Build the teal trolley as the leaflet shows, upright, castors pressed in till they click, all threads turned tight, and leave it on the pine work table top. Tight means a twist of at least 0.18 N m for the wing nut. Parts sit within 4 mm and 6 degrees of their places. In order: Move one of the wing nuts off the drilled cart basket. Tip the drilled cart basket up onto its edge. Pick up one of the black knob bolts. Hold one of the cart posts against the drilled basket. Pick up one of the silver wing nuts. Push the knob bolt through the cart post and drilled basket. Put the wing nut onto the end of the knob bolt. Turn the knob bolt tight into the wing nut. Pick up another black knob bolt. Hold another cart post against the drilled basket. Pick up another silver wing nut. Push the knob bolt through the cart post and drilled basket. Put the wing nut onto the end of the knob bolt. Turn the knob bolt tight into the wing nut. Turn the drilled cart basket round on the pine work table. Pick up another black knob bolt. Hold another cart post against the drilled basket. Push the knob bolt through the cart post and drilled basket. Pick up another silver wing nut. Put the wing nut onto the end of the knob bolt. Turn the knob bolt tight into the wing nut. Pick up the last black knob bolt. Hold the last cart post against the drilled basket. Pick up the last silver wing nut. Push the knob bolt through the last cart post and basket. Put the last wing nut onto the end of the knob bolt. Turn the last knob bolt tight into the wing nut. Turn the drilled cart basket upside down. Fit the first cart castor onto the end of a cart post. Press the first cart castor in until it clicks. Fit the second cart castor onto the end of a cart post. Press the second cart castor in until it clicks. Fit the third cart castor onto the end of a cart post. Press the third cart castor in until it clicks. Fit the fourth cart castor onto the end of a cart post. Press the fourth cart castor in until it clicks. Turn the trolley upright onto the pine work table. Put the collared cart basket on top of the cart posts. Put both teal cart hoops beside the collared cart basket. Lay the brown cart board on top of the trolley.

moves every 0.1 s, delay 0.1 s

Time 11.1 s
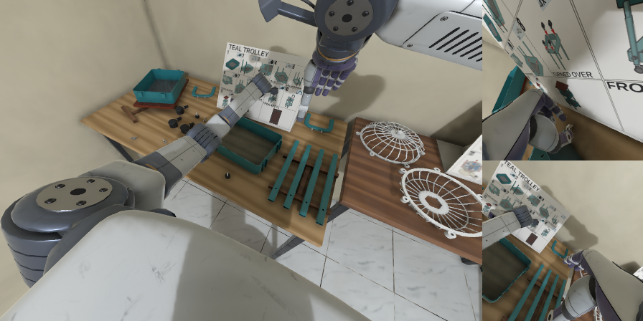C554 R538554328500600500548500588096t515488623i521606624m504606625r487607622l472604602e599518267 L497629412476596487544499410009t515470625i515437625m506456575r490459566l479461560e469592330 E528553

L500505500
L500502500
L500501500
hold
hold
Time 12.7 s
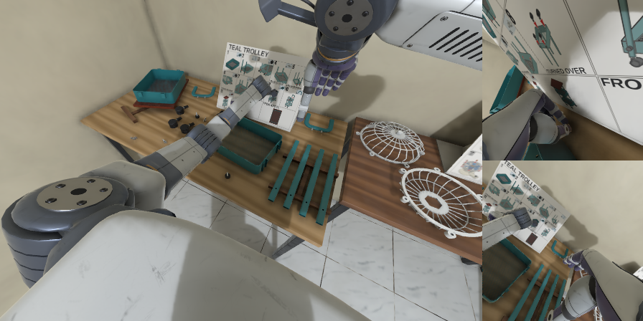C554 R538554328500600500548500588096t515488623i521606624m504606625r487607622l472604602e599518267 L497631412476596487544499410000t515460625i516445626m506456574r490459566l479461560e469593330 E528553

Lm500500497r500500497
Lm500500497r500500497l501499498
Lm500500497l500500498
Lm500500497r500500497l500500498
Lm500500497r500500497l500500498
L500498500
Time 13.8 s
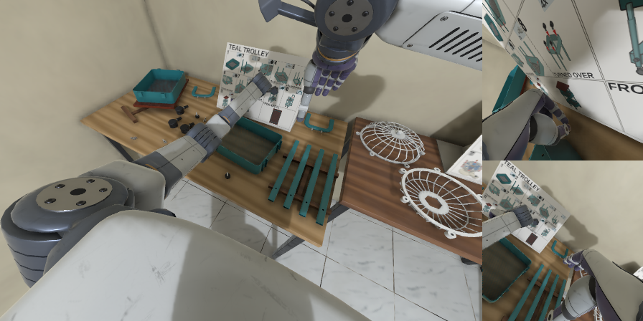C554 R538554328500600500548500588096t515488623i521606624m504606625r487607622l472604602e599518267 L497627412476596487544499410000t515459624i517445625m506456565r490459557l479459552e469592331 E528553

L500471500m500499499r500498499
L500472500
L500478500
L500486500
L500493500
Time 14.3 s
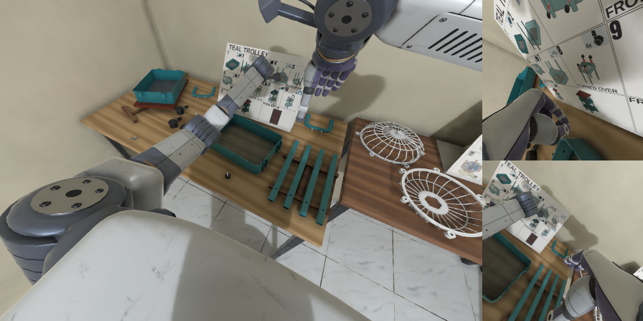C554 R538554328500600500547500588096t515488623i521606624m504606625r487607622l472604602e599518267 L497613412476596487544499410000t515459624i517445625m506455563r490457556l478459551e468586334 E528553

hold
hold
L500500500
R500495500e500495500 L500496500e500495500
R500487500e500487500 L500488500e500487500
R500479500e500480500 L500479500e500480500
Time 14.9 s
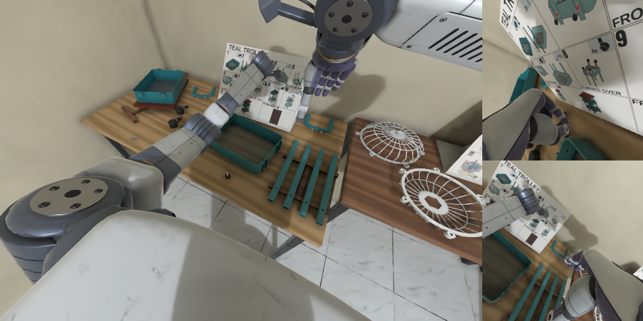C554 R538554328500600500548500588096t515488623i521606624m504606625r487607622l472604602e599517267 L497611412476596487544499410000t515459624i517445625m506455563r490457556l478459551e469584334 E528553

R500475499e499477500 L500474500e500477501
R500474499e499477499 L500474500e500477501
R500478500e499480500 L500479500e500480500
R500480501e500480500 L500480500e500480500
R500483501e500481501 L500483500e500481499
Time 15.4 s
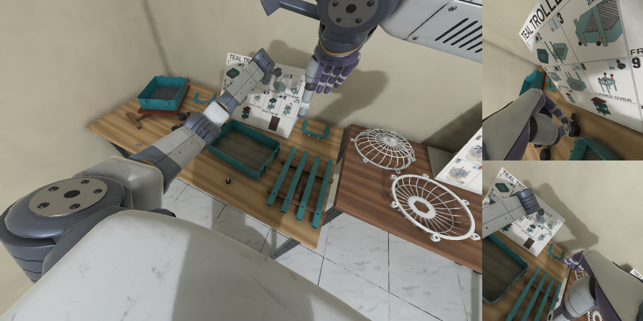C554 R538552328500600500548500588096t515488623i521606624m504606625r487607622l472604602e599517267 L497609412476596487544499410000t515459624i517445625m506455563r490457556l478459551e469585334 E528553

R500489500e501485501 L500489500e499485499
L500496500
R500500500
Lt502491497
hold
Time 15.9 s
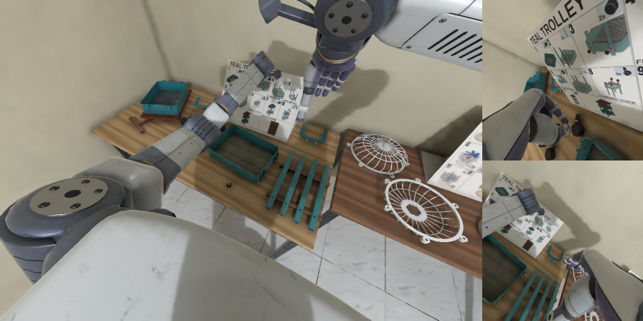C554 R538554328500600500547500588096t515488623i521606624m504606625r487607622l472604602e600518267 L497611412476596487544499410000t515459624i517445625m506455563r490457556l478459551e468585334 E528553

hold
L496501497500502501500
L491504494499504502500
L484510489498507503500
L479514484498510503500
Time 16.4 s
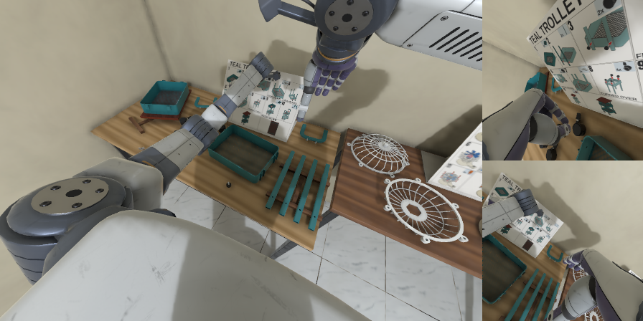C554 R538554328500600500548500588096t515488623i521606624m504606625r487607622l472604602e599518267 L495612411474596487542499409000t515459624i517445625m506455563r490457556l478459551e466587334 E528553

L476521476500511502500
L476525470502512500500
L476527465503512498500
L477524461503512496500
L476518457502513495500
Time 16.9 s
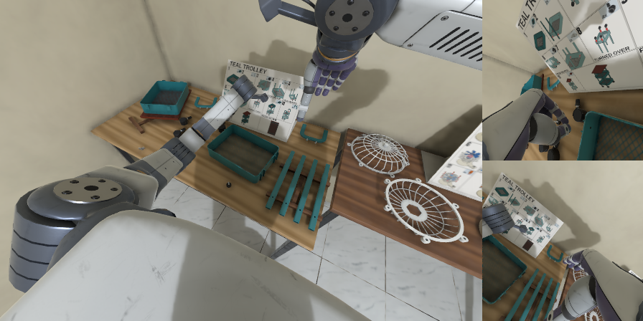C554 R538554328500600500547500588096t515488623i521606624m504606625r487607622l472604602e599518267 L483623397470595495522502402000t515459624i517445625m506455563r490457556l478459551e444604323 E528553

L475511456501513495500e443512466
L474506454500513496500
L476503453499514498500
L480503453499515499500
L484505452498515500500
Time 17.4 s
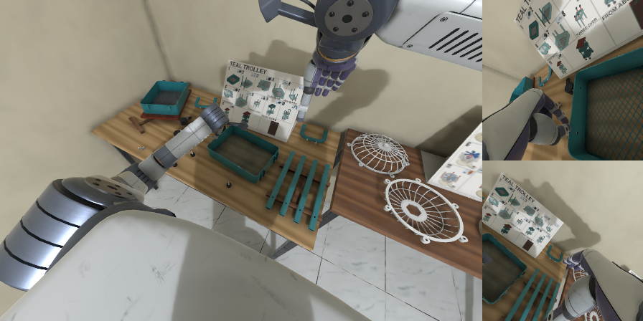C554 R538554328500600500547500588096t515488623i521606624m504606625r487607622l472604602e600518267 L470629373477597504497504400000t516459624i517445625m506455563r490457556l478459551e414611304 E528553

L490511452498515502500
L495516453499515503500
L500518458499514503500
L502520463499512502500
L502520474499508501500
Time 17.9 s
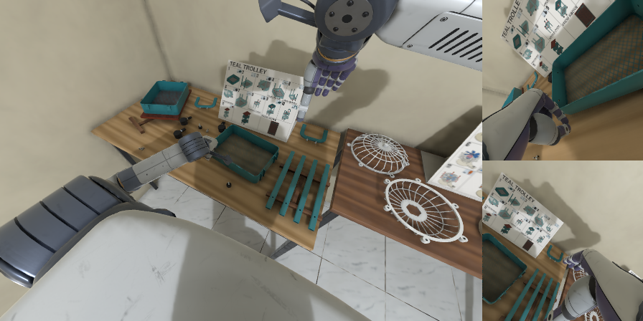C554 R538554328500600500547500588096t515488623i521606624m504606625r487607622l472604602e600518267 L465636346475596510466501406000t516459624i517445625m506455563r490457556l478459551e393605285 E528553

L502519485499505501500e494497491
L501516493
L500514498
L500510500
L500506500
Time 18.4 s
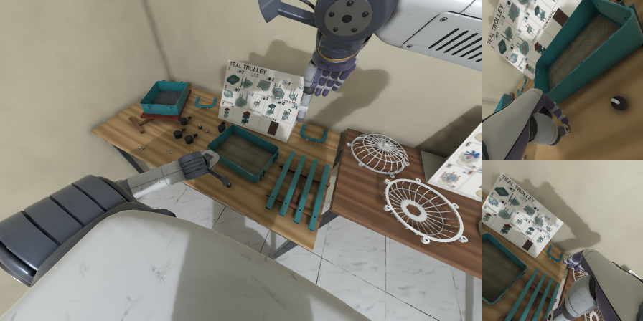C554 R538554328500600500548500588096t515488623i521606624m504606625r487607622l472604602e599518267 L466645340475596511461500408000t516459624i517445625m506455563r490457556l478459551e391605281 E528553

L500503500
hold
hold
L500501500
hold
L501503500
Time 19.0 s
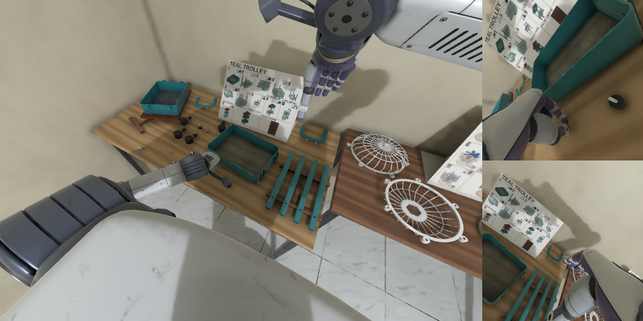C554 R538554328500600500548500588096t515488623i521606624m504606625r487607622l472604602e599518267 L466647340475596511461500408000t516459624i517445625m506455563r490457556l478459551e391605281 E528553

L501504500
L500504500
L500504500
L500503501
L500502501
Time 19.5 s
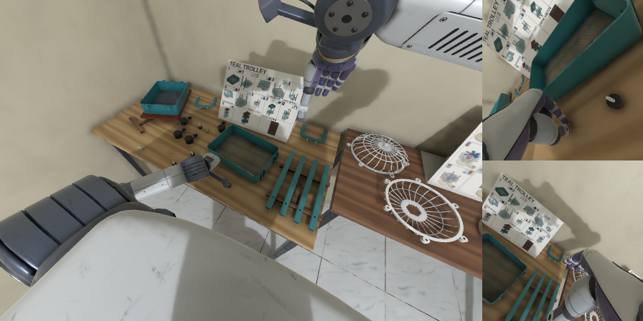C554 R538554328500600500547500588096t515488623i521606624m504606625r487607622l472604602e599518267 L466649340475596511461500408000t515459624i517445625m506455563r490457556l478459551e391606280 E528553

hold
hold
hold
Lt501495499i500504499
Lt500499500i500501500
Lt500502500i500498500
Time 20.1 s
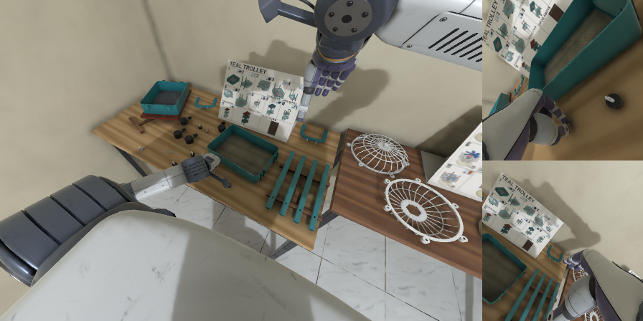C554 R538554328500600500548500588096t515488623i521606624m504606625r487607622l472604602e599518267 L466649340475596511461500408000t515459624i517445625m506455563r490457556l478459551e392606280 E528553

Lt500504500i500496500
Lt500510499i499492499m500500502r500501502l500501502
Li499492500m500499504r500504503l501503503
Lt500507500i499496500m500500505r500502506l500502505
Lm500502508r500501504
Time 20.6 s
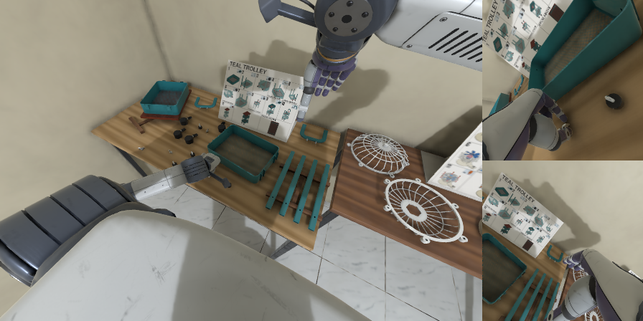C554 R538554328500600500548500588096t515488623i521606624m504606625r487607622l472604602e599518267 L466649340475596511461500408008t515468624i516436625m506455566r490460558l479461553e392606280 E528553

Lm500502506r500500503l500500502
Lr500500502l501500502
L500498500m500500502r500500502
L500494500t500499500m500500502r500500502l501500502
L500489500r500500502l500500502
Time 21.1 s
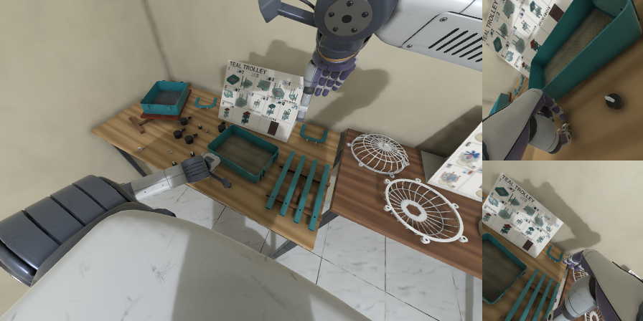C554 R538554328500600500548500588096t515488623i521606624m504606625r487607622l472604602e599518267 L466649340475596511461500408009t515470624i516436625m506457573r490460563l479461557e392606280 E528553

L500484500r500500502
L500481500r500500502
L500480500
L500483500
L500488500
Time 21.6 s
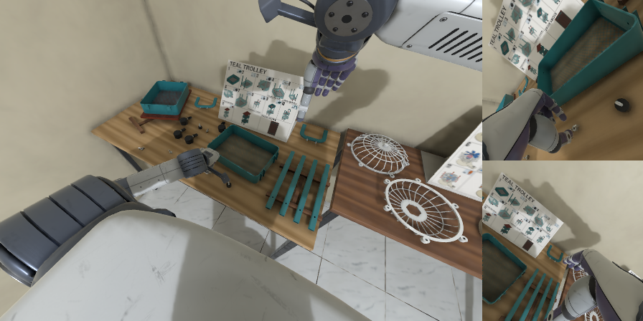C554 R538554328500600500548500588096t515488623i521606624m504606625r487607622l472604602e599518267 L466640340475596511461500408008t515469624i516436625m506457574r490460566l478461559e391604283 E528553

L500493500
hold
hold
hold
E491499
E468495
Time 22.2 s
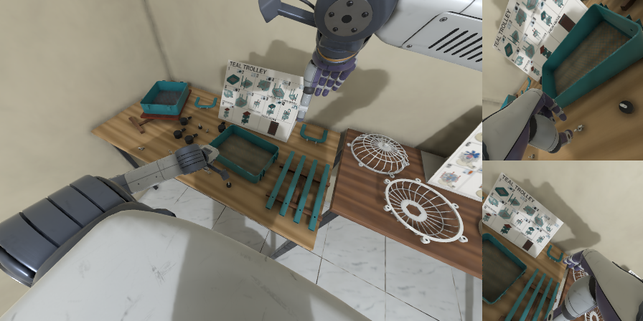C554 R538554328500600500547500588096t515488623i521606624m504606625r487607622l472604602e599518267 L466637340475596511461500408008t515469624i516436625m506457574r490460566l478461559e391603284 E528553

E439490
E419486
E418486
E441489
hold
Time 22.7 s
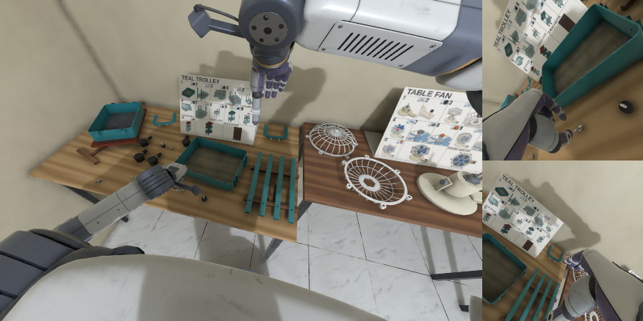C550 R502555334500600500515500599096t515488623i521606624m504606625r487607622l472604602e580519297 L430638322473596502494500400008t515469624i516436625m506457574r490460566l478461559e378605244 E509550

hold
hold
hold
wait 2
L500497500
L500495500
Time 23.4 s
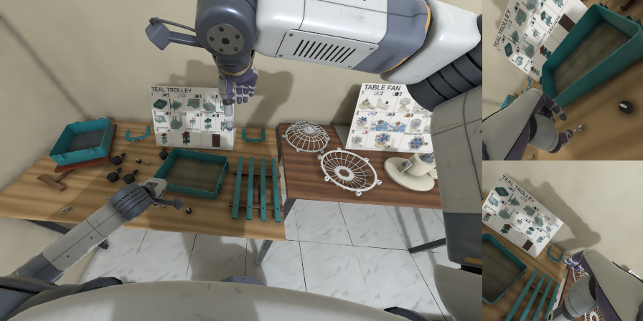C550 R494556334500600500508500600096t515488623i521606624m504606625r487607622l472604602e575520303 L423638316473596500501500400008t515469624i516436625m506457574r490460566l478461559e377605235 E505549

L500492500
L500490500
L500491500
L500494500
L500497500
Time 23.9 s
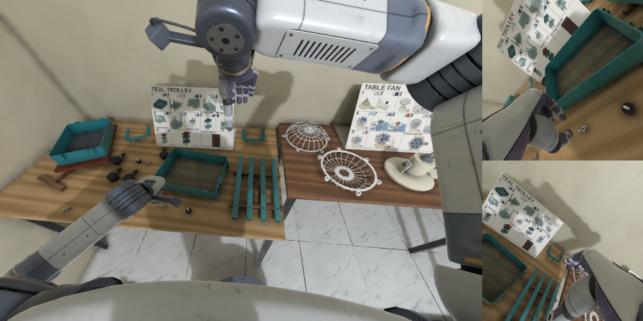C550 R494556334500600500508500600096t515488623i521606624m504606625r487607622l472604602e575520303 L423634316473596500501500400008t515469624i516436625m506457574r490460566l478461559e376604237 E505549

hold
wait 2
Lt500505501i500494501m500500504
Lt499517503i500480503m499495523
Lt500532501i502471501m498472543
Lt500535498i506469498m497446544
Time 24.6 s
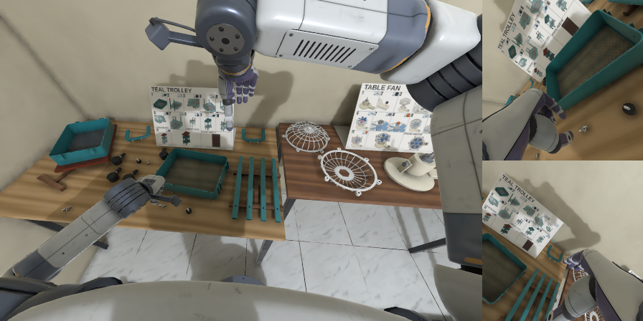C550 R494556334500600500508500600096t515488623i521606624m504606625r487607622l472604602e575520303 L423634316473596500501500400026t515480627i515423628m506456590r490460566l478461559e376604237 E505549

Lt501526496i506477496m499449527
Li506487497m503464507
Lm503484500
hold
L500499501t500495501i500507501m500505499
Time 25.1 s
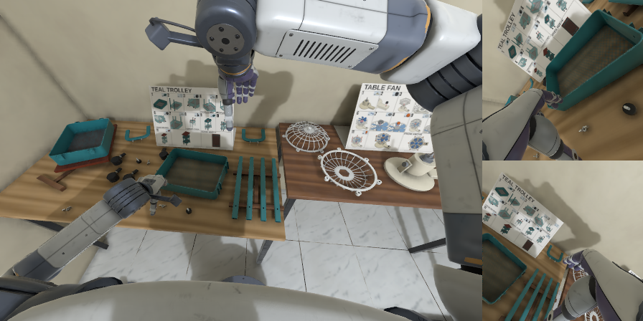C550 R494556334500600500508500600096t515488623i521606624m504606625r487607622l472604602e575520303 L423634316473596500501500400096t515512623i523395624m506396626r490460566l478461559e376604237 E505549

L502499507499501499500t500489501i500516501m500511499
L505498514498503497500t499485501i500515501m500511500
L510497526497505494500t499488500i500512500m500512500
L515495538496506492500t500489500i500512500m500512500
L518494546495507491500t500488500i500512500m500512500
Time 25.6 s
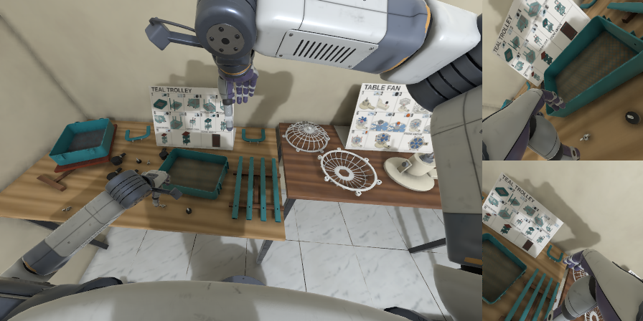C550 R494556334500600500508500600096t515488623i521606624m504606625r487607622l472604602e575520303 L426633322477597498497497400073t515497625i524412625m506408625r490460566l478461559e378606243 E505549

L519494549495508491500t500488500i500512500m500512500
L520494549495508492500t500489500i500512500m500512500
L520494550496507493500t500490500i500505500m500512500
L520494550498505494500t500491500i500505500m500505500
L521494549499504495500t500497500m500504500
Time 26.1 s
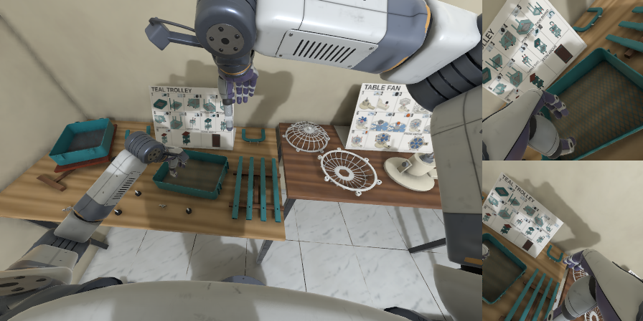C550 R494556334500600500508500600096t515488623i521606624m504606625r487607622l472604602e575520303 L437630348491599491482489402037t515480625i524430625m506427625r490460566l478461559e390610268 E505549

L521494548500503496500t500501500i500501500m500501500
L520494548501501497500t500496499i500503499m500504499r500500499l500500499
L517498542502499498500t500499500i500501500m500501500r499500500l501500500
L514504534t500495499i500502499m500502499r500500499
L509511522502499500500t500500501i500499500m500499500r500500501l500500501
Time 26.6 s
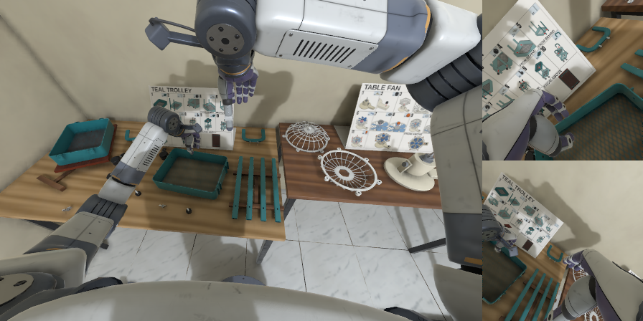C550 R494556334500600500508500600096t515488623i521606624m504606625r487607622l472604602e575520303 L448627374498599490477489403027t515475624i524433625m506432625r490460565l479461559e406607289 E505549

L504515510502499500500t500500501
L501514503t500501501
L499510500
L499505499t500500499
hold
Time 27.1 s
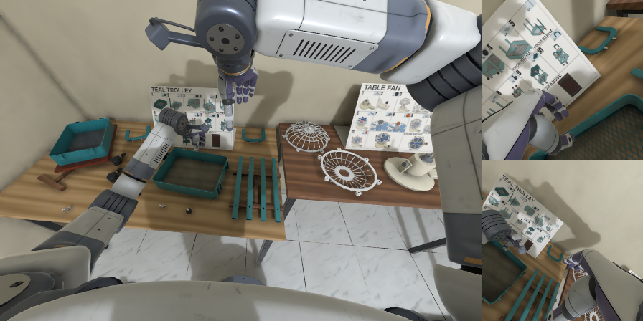C550 R494556334500600500508500600096t515488623i521606624m504606625r487607622l472604602e575520303 L451633380498600491478491403028t515475625i524432625m506432625r490460566l478461560e411607291 E505549

hold
hold
L500503500
L500506500
L500511499
